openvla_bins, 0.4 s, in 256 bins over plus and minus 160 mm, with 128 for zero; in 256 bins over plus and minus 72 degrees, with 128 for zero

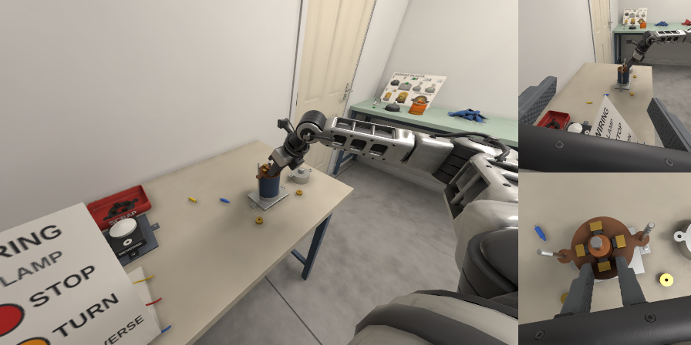R 56 -8 580, -32 48 81, 76 -38 53, 28. L -417 18 32, 54 -33 77, 77 57 -30, 110. Base. Head -29 36. Camera 477, 0 -81 -59

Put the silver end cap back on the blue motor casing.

146 94 100 128 129 129 93 128 128 128 128 128 128 255 128 128 128 128 128
